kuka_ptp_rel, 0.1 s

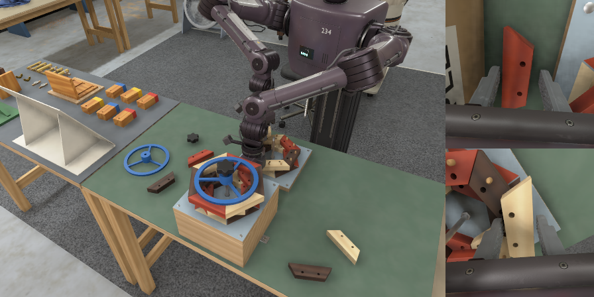R joints 112 15 -117 112 -63 12 19, 392 -26 73, 0 0 -100, -25 -97 0, 41. L joints 102 13 -124 82 -60 7 -94, 561 79 19, 16 5 -99, -95 -28 -17, 49. Torso joints 710. Base. Camera 1103 593 822, -49 -58 -65, -73 68 -5

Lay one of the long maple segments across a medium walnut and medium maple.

R: GRIP(43.3)
L: PTP_REL {A1 0.01, A2 0.02, A3 0.01, A4 0.05, A5 0.00, A6 -0.02, A7 0.02}
